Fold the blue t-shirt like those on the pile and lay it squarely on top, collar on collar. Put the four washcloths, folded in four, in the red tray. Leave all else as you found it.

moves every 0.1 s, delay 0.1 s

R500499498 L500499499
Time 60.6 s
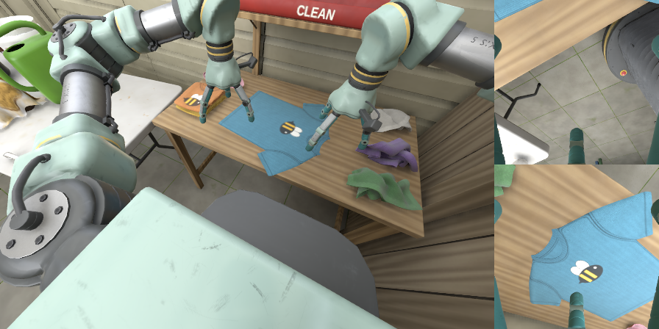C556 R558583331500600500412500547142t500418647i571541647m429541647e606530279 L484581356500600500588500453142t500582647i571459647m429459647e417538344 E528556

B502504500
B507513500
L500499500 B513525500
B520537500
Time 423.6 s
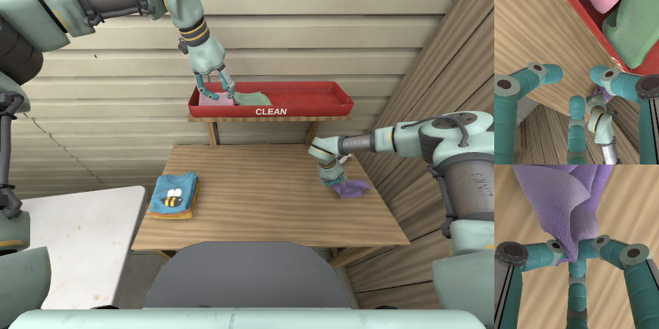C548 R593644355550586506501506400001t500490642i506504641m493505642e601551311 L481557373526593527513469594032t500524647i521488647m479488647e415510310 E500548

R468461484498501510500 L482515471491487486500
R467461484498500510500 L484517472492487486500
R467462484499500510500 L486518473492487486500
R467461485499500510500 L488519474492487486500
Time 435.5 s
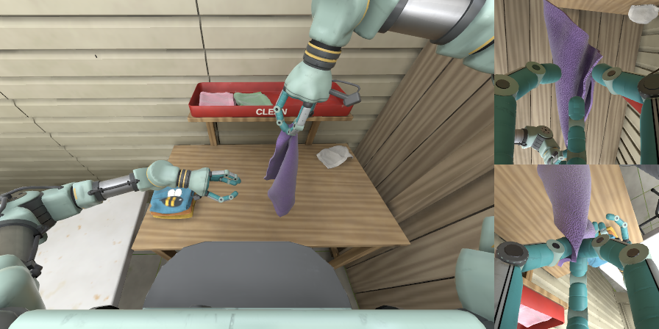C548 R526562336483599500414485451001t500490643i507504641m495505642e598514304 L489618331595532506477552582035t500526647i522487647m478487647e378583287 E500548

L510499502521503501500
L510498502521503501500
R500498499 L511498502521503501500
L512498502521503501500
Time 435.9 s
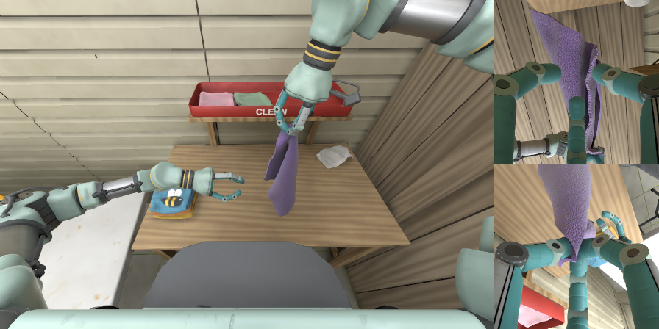C548 R526562336483599500414485451001t500490643i507504641m495505642e598514304 L492618332594532510479531593035t500526647i522487647m478487647e379585287 E500548

L512499502521503501500
L513499503521503501500
L513499503521503502500
L513499503521503502500
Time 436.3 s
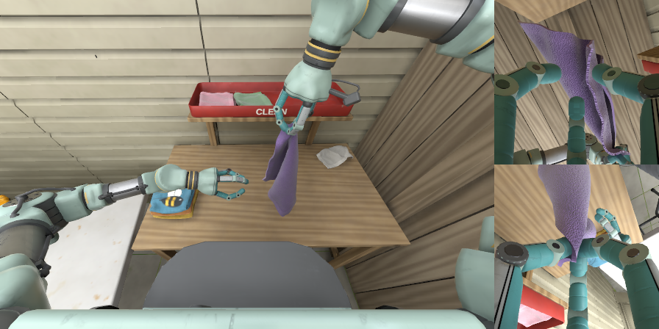C548 R526562336483599500414485451001t500490643i507504641m495505642e598514304 L496618334594530514483508598035t500526647i522487647m478487647e381587288 E500548

L513499502521503502500
L513499502521503501500
L514499502521503501500
L515499503521503501500
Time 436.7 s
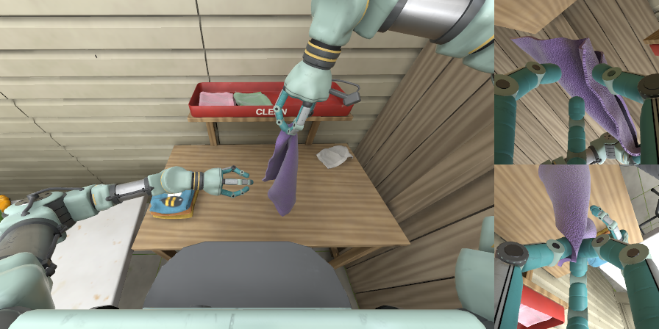C548 R526562336483599500414485451001t500490643i507504641m495505642e598514304 L500618335594528518486485598035t500526647i522487647m478487647e384589290 E500548

L515499503521503501500
L514499503521502501500
L515499502518502501500
L515499502514502501500
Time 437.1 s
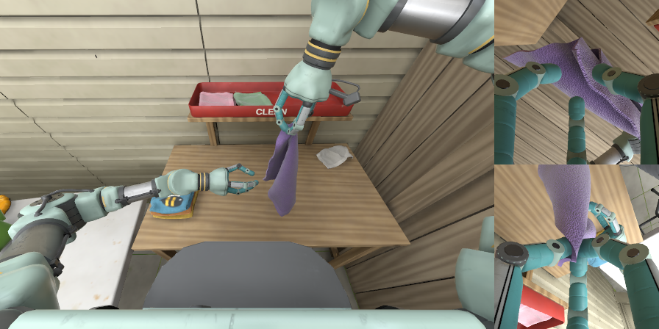C548 R526562336483599500414485451001t500490643i507504641m495505642e598514304 L504618336595524520490462592035t500526647i522487647m478487647e387593291 E500548

L517500502
L518501503
L519502504
L521503503
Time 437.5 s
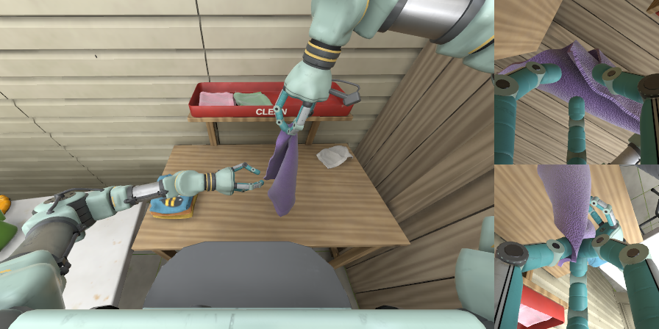C548 R526562336483599500414485451001t500490643i507504641m495505642e598514304 L509618338595522522492451587035t500526647i522487647m478487647e391594294 E500548

L520503503
L519503502
L515502502
L511501500
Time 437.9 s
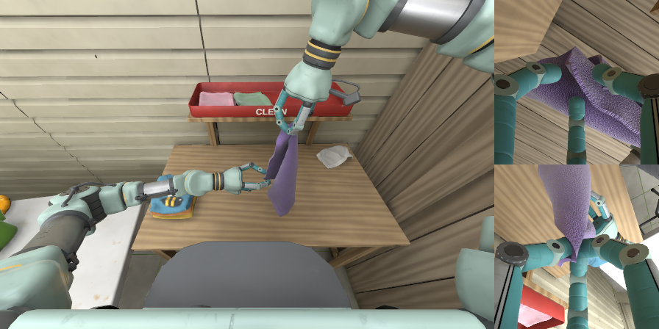C548 R526562336483599500414485451001t500490643i507504641m495505642e598514304 L515620339595522521492451587035t500526647i522487647m478487647e396594298 E500548

L507500499
hold
hold
hold
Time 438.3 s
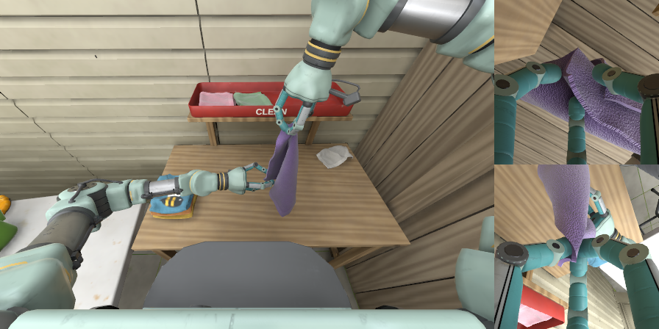C548 R526562336483599500414485451001t500490643i507504641m495505642e598514304 L518621340595522521492451587035t500526647i522487647m478487647e398593300 E500548

hold
hold
hold
hold
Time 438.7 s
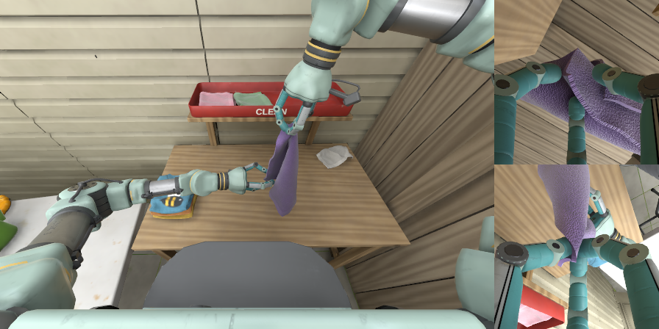C548 R526562336483599500414485451001t500490643i507504641m495505642e598514304 L518621340595522521492451587035t500526647i522487647m478487647e398593300 E500548

hold
hold
hold
hold
L501498497
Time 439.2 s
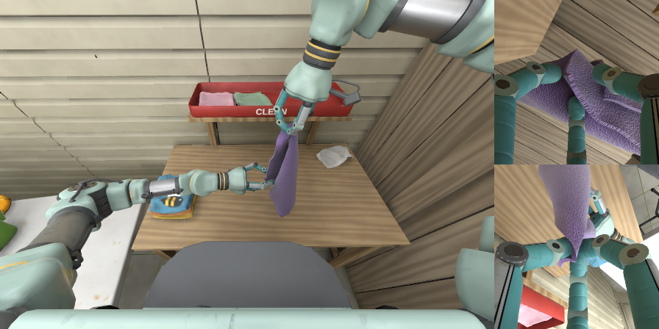C548 R526562336483599500414485451001t500490643i507504641m495505642e598514304 L518621340595522521492451587035t500526647i522487647m478487647e398593300 E500548

hold
hold
hold
hold
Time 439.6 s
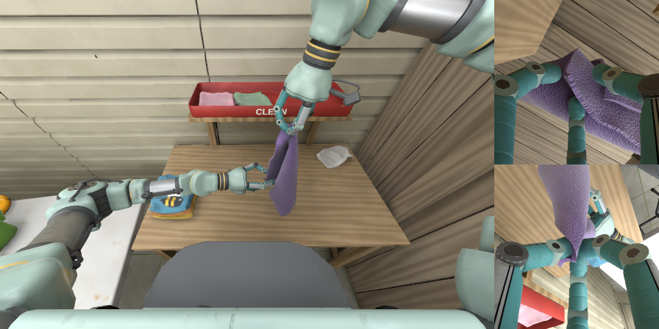C548 R526562336483599500414485451001t500490643i507504641m495505642e598514304 L518621340595522521492451587035t500526647i522487647m478487647e398593301 E500548

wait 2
Lt500498500i499501500m502501500
Lt500495500i496503500m505503500
Lt500495500
Lt500495500i496502500m505503500
Lt500495500i495502500m504502500
Lt500495498i493503497m507504497
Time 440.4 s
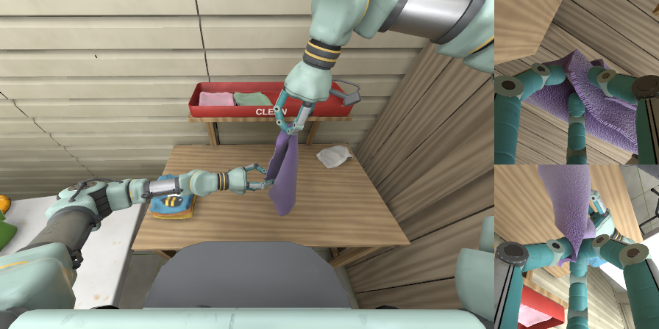C548 R526562336483599500414485451001t500490643i507504641m495505642e598514304 L518621340595522521492451587024t500520647i518490647m483490647e398593301 E500548

Lt500499500i499500500m502501500
Lt500497499i496503498m505503498
Lt500493497i491506496m509505495
Lt500490496i488507494m512507493
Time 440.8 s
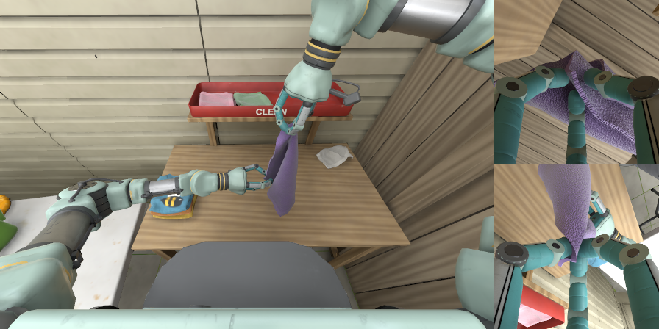C548 R526562336483599500414485451001t500490643i507504641m495505642e598514304 L518621340595522521492451587014t500516646i514492645m488493646e398593301 E500548

hold
Lt500486492i484510488m517510488
Lt500476484i473516476m527517476
Lt500473482i471518472m529518472
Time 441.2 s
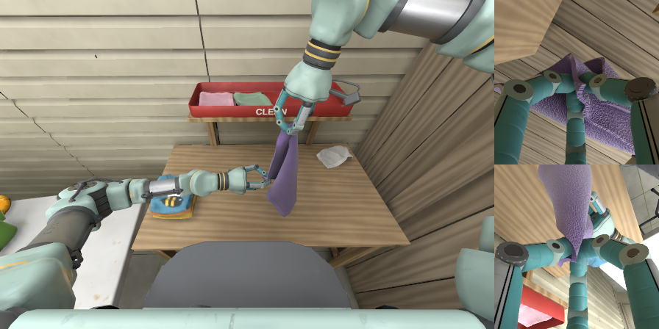C548 R526562336483599500414485451001t500490643i507504641m495505642e598514304 L518621340595522521492451587001t500511643i506495642m495495642e398593301 E500548

Lt500474482
hold
Lm528519472
hold
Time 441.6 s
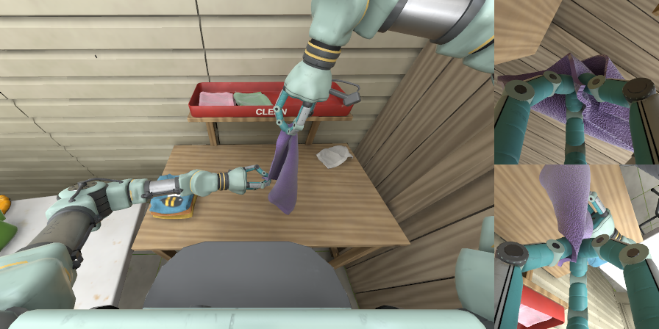C548 R526562336483599500414485451001t500490643i507504641m495505642e598514304 L518621340595522521492451587000t500509643i506495642m496495642e398593301 E500548

hold
hold
hold
hold
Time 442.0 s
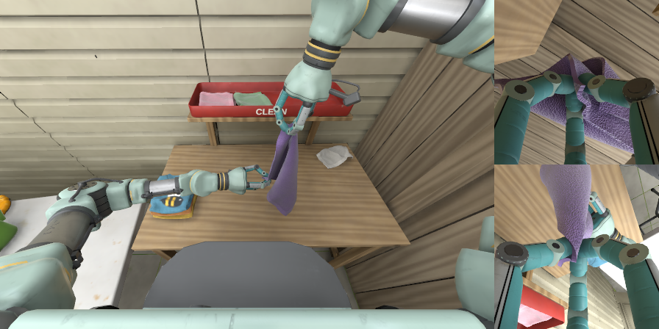C548 R526562336483599500414485451001t500490643i507504641m495505642e598514304 L518621340595522521492451587000t500509643i506495642m496495642e398593301 E500548

R503500498501498501500 L496496497499499502500e497490504
R505501497501495501500 L491494496498499505500e493485504
R509503497503492502500 L484491496496499508500e487486499
R512504496504488503500 L479489495494498511500e484488495
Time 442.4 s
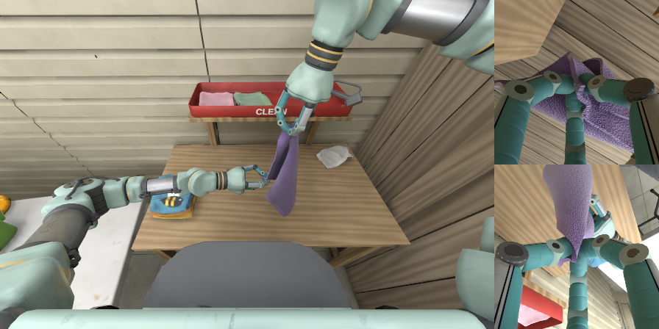C548 R527562336482598500416485448001t500490643i507504641m495505642e599515304 L516620339594525522493452587000t500509643i506495642m496495642e397591301 E500548

R516507496505485504500 L473486494492497514500
R517509495505483504500 L469483493490497516500
R518512495505481505500 L466480494489497518500
R517514495506481505500 L466478494489497518500
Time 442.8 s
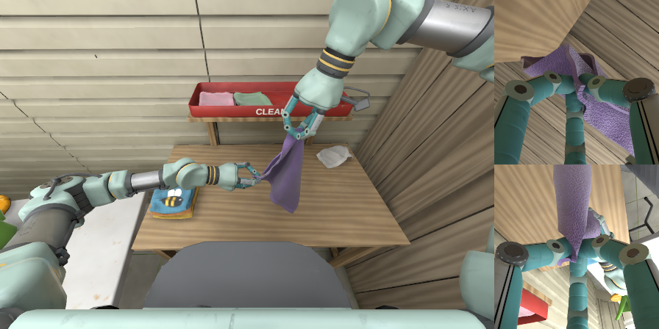C548 R531565335478597502426485434001t500490643i506504641m494505642e605518301 L508617338589541521497460591000t500509643i506495642m496495642e391586299 E500548

R516516496506480505500 L467477494489497519500
R514518496506480505500 L469475493489498519500i471518472
R513519496506480505500 L470473493489498519500e493449508
R512521495506480505500 L472472493489498519500
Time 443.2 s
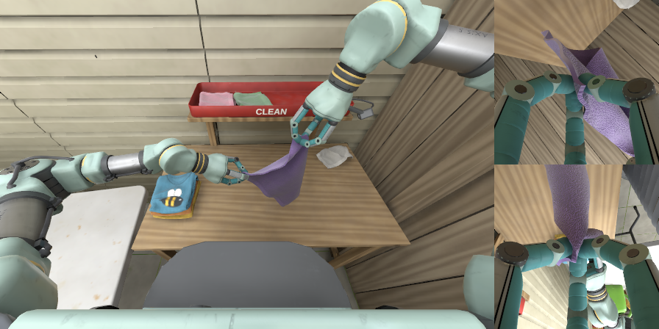C548 R536571334472596503444486419001t500490643i506504641m494505642e612524298 L496610337577561518501471596000t500509643i506495642m496495642e386572300 E500548

R510522496507480505500 L473471494488497519500
R508524496507480505500 L475470494488497519500
R505525496507480505500 L477468494488497519500
R503526496506480504500 L479468494489498519500
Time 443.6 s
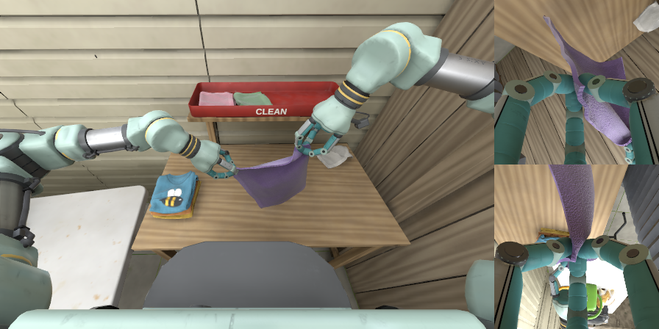C548 R539578333466594503464490407001t500490643i506504641m494505642e618531295 L487602335563577511503484599000t500509643i506495642m496495642e385556302 E500548

R501525497506481504500 L482468494490498518500
R500523497505484504500 L485471494491498516500
R500519497504487503500 L489476495492498512500
R500514497503490502500 L492481496494498509500
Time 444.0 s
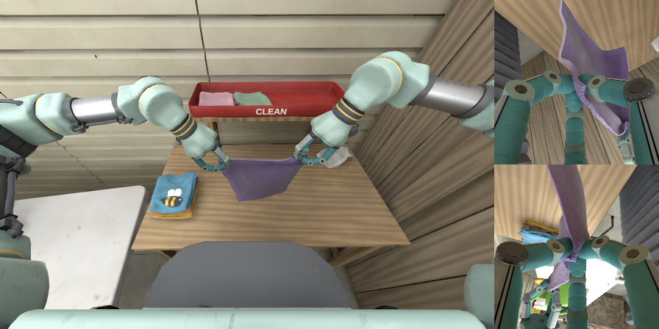C548 R539586333461592501484494401001t500490643i505504641m494505642e621537293 L481592333546589503502495600000t500509643i506495642m496495642e388543305 E500548

R500508498502494501500 L495488497496499506500
hold
Rt500525483
Rm529482471
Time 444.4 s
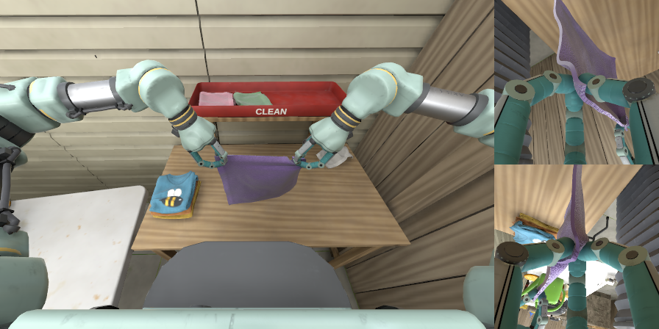C548 R539590332459591500492496400001t500489643i503505641m493505643e622540293 L480589333540592500501500600000t500509643i506495642m496495642e391537306 E500548

hold
Rm530482471
hold
hold
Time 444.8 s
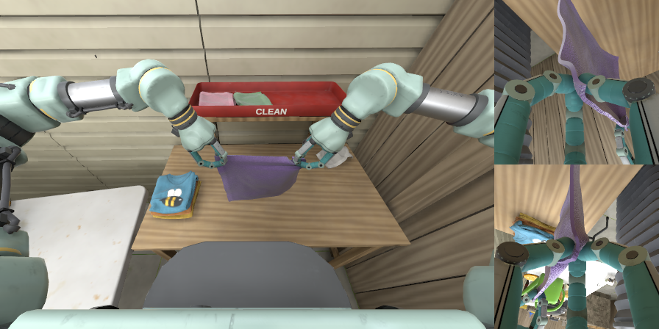C548 R539590332459591500492496400001t500489643i504505641m493505643e622540293 L480589333540592500501500600000t500509643i506495642m496495642e391537306 E500548

hold
hold
hold
hold
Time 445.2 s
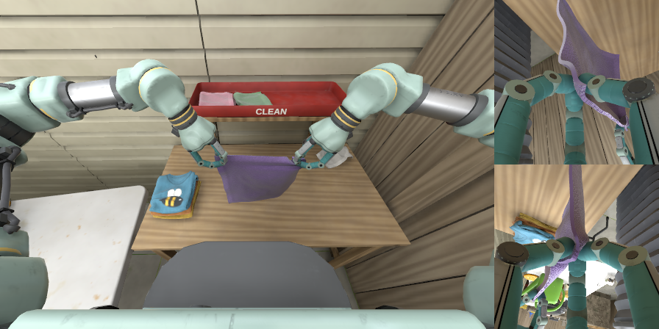C548 R539590332459591500492496400001t500489643i504505641m493505643e622540293 L480589333540592500501500600000t500509643i506495642m496495642e391537306 E500548

hold
hold
hold
hold
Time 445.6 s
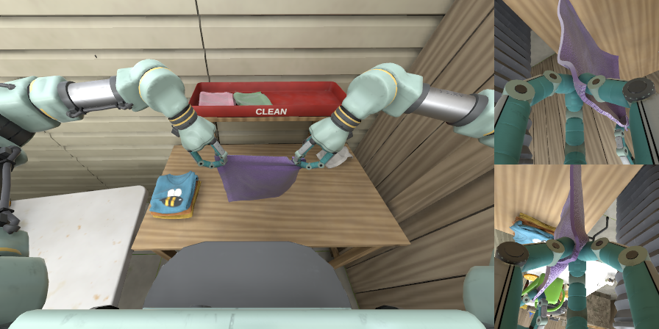C548 R539590332459591500492496400001t500489643i504505641m493505643e622540293 L480589333540592500501500600000t500509643i506495642m496495642e391537306 E500548

hold
hold
hold
hold
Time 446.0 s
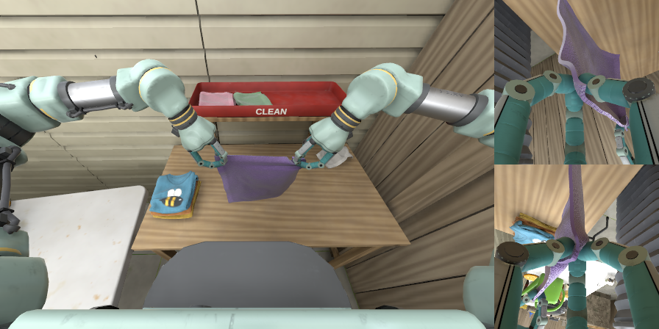C548 R539590332459591500492496400001t500489643i504505641m493505643e622540293 L480589333540592500501500600000t500509643i506495642m496495642e391537306 E500548

hold
hold
hold
hold
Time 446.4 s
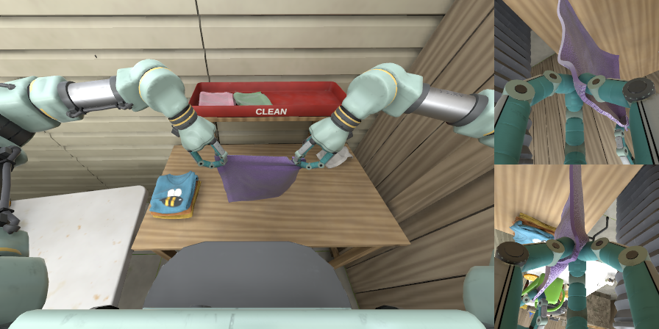C548 R539590332459591500492496400001t500489643i504505641m493505643e622540293 L480589333540592500501500600000t500509643i506495642m496495642e391537306 E500548

hold
hold
hold
hold
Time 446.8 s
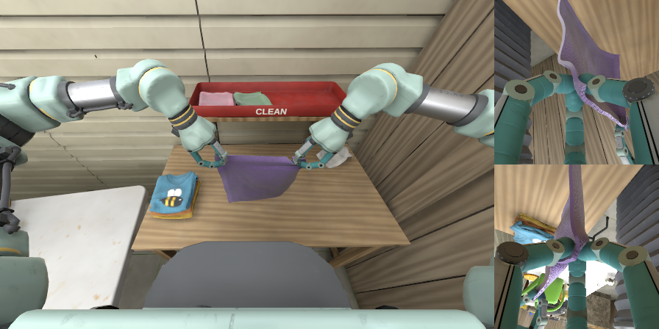C548 R539590332459591500492496400001t500489643i504505641m493505643e622540293 L480589333540592500501500600000t500509643i506495642m496495642e391537306 E500548

hold
hold
R500499503 L499500503501500500500
R500501508501501499500 L499502508
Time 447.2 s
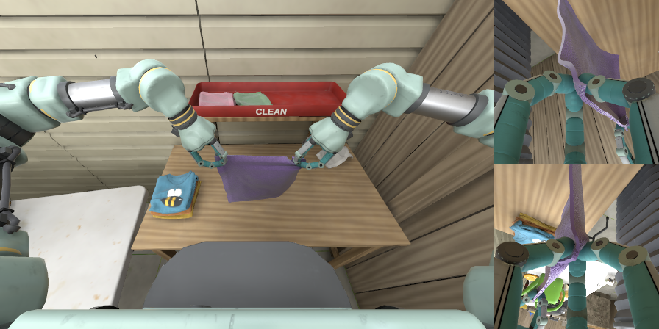C548 R539590332459591500492496400001t500489643i504505641m493505643e622540293 L480589333540592500501500600000t500509643i506495642m496495642e391537306 E500548

R500503515 L500504515502500500500
R500506521502501498500 L500506521503500501500
R499508527503501498500e489499512 L500508527504500501500
R499511531504501498500 L500509531504500501500
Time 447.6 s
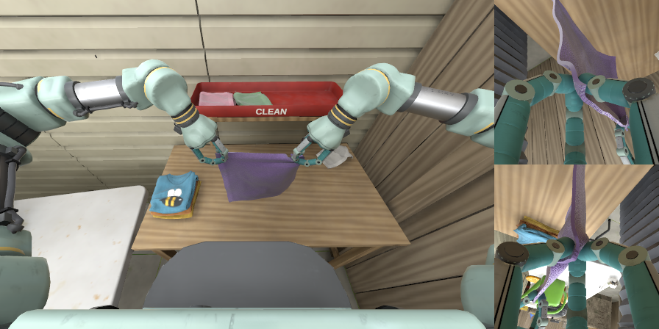C548 R539591337460592502491498400001t500489643i504505641m493505643e620541295 L480590338539592501501498600000t500509643i506495642m496495642e392537307 E500548

R499513533504501498500 L501511534504500501500
R499515533504501498500 L501512535505500501500
R499517534505501498500 L501513537505499501500
R499518534505500499500 L500513538505499501500
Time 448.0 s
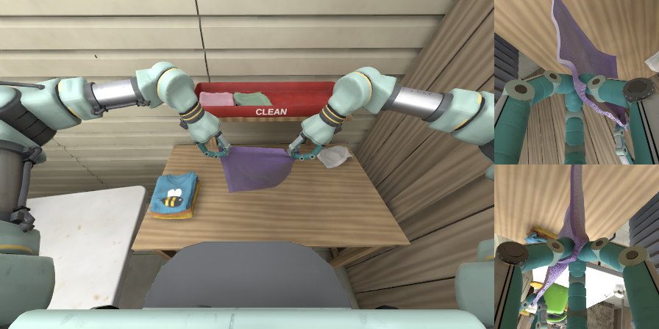C548 R539596348462592506491502400001t500489643i504505641m493505643e616541299 L480594349538592505501494600000t500509643i506495642m496495642e396539310 E500548

R500519535506500499500i474482474 L500513540505499500500
R500521533505500499500 L500514539506500500500
R500523529505500499500 L500516534506500500500
R500526522505500500500 L500518527506500500500
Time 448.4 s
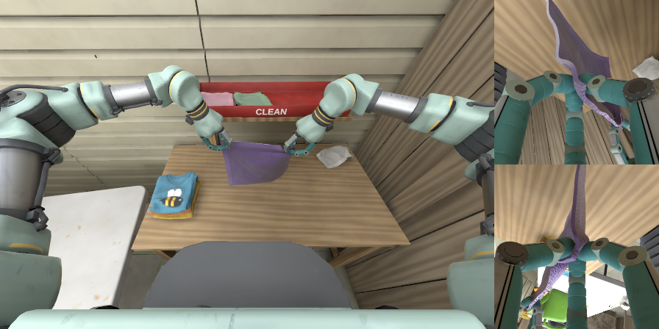C548 R539603360462592511491508401001t500489643i503505641m493505643e612545303 L480599362538592510501489599000t500509643i506495642m496495642e400542313 E500548

R500529512 L499521514
R500532503 L499525503502500500500
R500533495500501500500 L499528492500500500500
R500534489 L499530485499500500500
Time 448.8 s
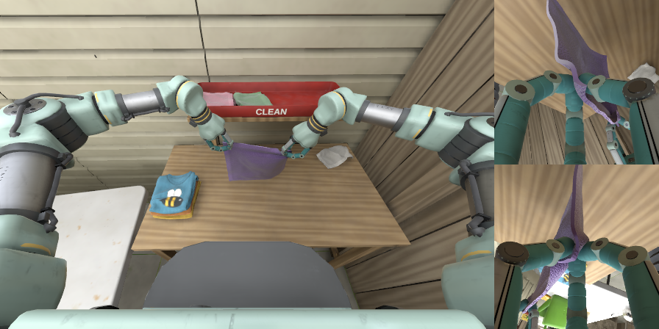C548 R539613364462592514491511401001t500489643i503505641m493504643e610550305 L481606367538591514501485599000t500509643i506495642m496495642e403546314 E500548

R500531485 L499529480498500500500
R499527481498500500500 L499527476
R500524477 L499524472498500500500
R499522474498500500500 L499523469e490511494
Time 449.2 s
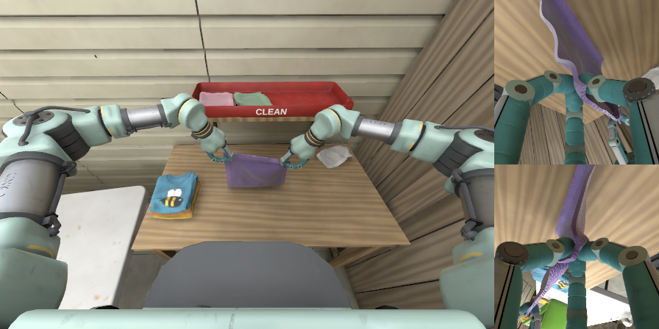C548 R539623360462592513490510401001t500489643i503505641m493505643e611556304 L481616361538592512501487599000t500509643i506495642m496495642e401552314 E500548

R500521472498500499500 L499521467498500500500
R500520471 L499522466498500500500
R500520472498500500500 L499521467497500500500
R500520473497500500500 L499522468
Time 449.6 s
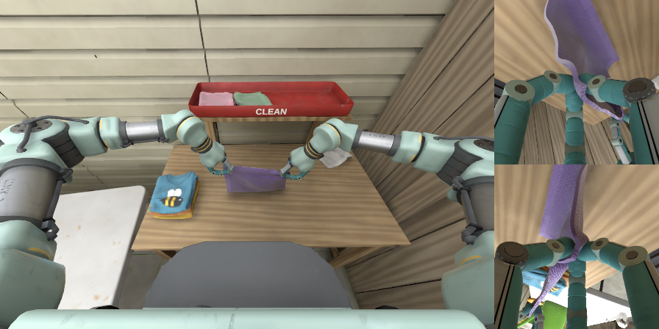C548 R538630351463592511490508401001t500489643i503505641m493505643e613560302 L480624351538592510501488599000t500509643i506495642m496495642e397555312 E500548

R500520473e504509495 L499522469497500500500
R499519473497500500500 L499523469
R500519473 L499522469497500500500
R500519473497500500500 L500522469497500500500
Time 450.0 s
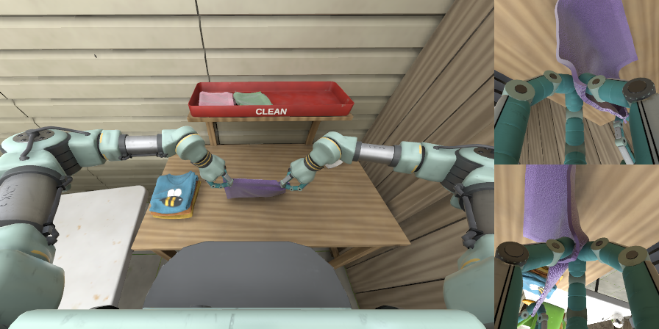C548 R538637343463592508490505401001t500489643i503505641m493505643e616563299 L480631341538592508501491600000t500509643i506495642m496495642e395560310 E500548

R500519473497500500500 L500522469497500500500
R500520473496500500500 L499522468496500500500
R500520473495500500500 L499522468496500500500
R500520474495500500500 L499521469495500500500
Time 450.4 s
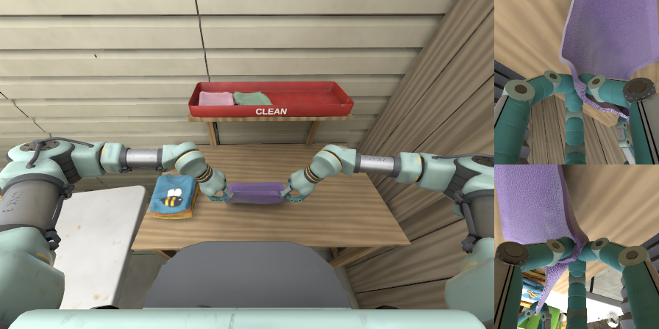C548 R538644335462593505490501400001t500489643i504505641m493505643e617566297 L480639331538592504501495600000t500509643i506495642m496495642e393565308 E500548

R500518475495500500500 L499520471495500500500
R499517477495500500500 L499517474495500500500e501509498
R500513481496500500500 L499514478496500500500e501508498
R500509486497500500500 L500510484497500500500
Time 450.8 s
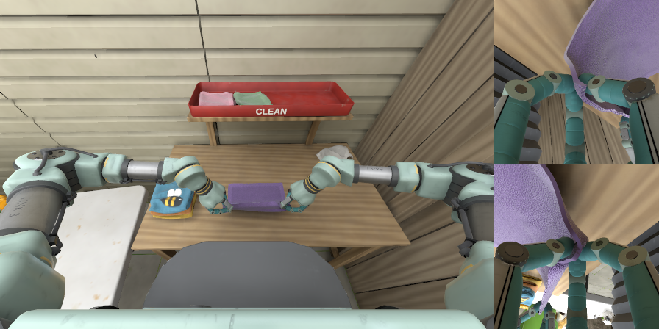C548 R538650327462593499490495401001t500489643i504505641m493505643e618570295 L480645322538592499501500600000t500509643i506495642m496495642e392570306 E500548

R500505491 L500506490
hold
L499499497499500500500
hold
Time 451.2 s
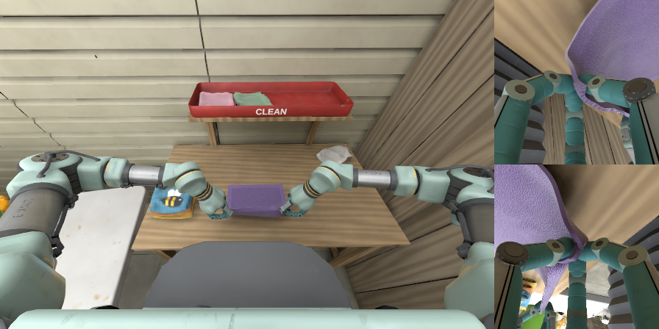C548 R538652324462593498490493401001t500489643i504505641m493505643e618572294 L480648319538592497501502600000t500509643i506495642m496495642e392572306 E500548

hold
hold
R500499502499500499500 L500498502
R500499505 L500496506499500501500
R500499510498499499500 L501494512498500501500
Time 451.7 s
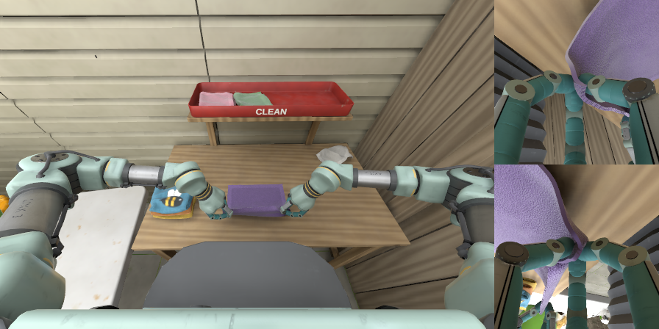C548 R538652324462593497490493401001t500489643i504505641m493505643e618572294 L480648319538592497501503600000t500509643i506495642m496495642e392572306 E500548

R501499513497499500500 L501493517497500501500
R501499517496499500500 L501494521496500500500
R501499519 L500494525496500500500
R500498521497500500500 L500495528497500500500
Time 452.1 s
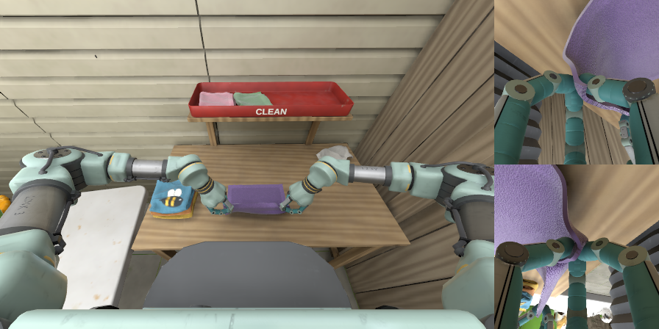C548 R538653328463593494491490401001t500489643i504505641m493505643e616572297 L480646324537593494501506600000t500509643i506495642m496495642e394570308 E500548

R500498521 L500496529498500500500
R500498520498500500500 L500497529498500500500
R501499519498500500500 L500499528498500500500
R501501519497500500500 L501502527497500500500
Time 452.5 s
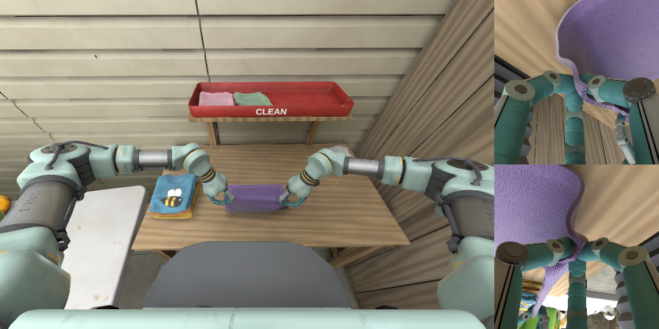C548 R539652335463592491491487401001t500489643i504505641m493505643e613572300 L481645334537592491501509600000t500509643i506495642m496495642e398569310 E500548

R501503518497500500500 L501506527
R501506518497500500500 L501510526497500500500
R500508517497500500500 L500514526497500500500
R500509516 L500516524497500500500
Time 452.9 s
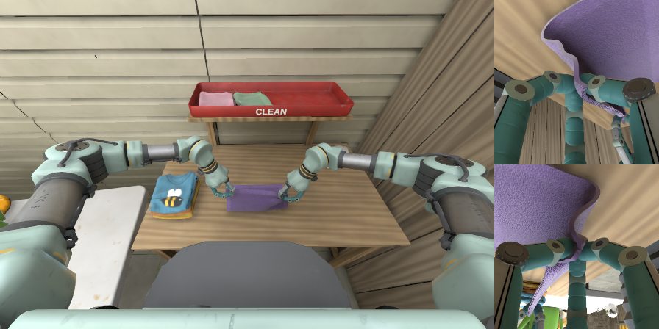C548 R539654341462592488491484402001t500489643i504505641m493505643e609573303 L481647343537592488501513599000t500509643i506495642m496495642e403570313 E500548

R500510515497500499500 L500517523
R500511514 L500517521498500500500
R500511514497500500500 L500519519498500500500
R500513513 L499520518497500500500
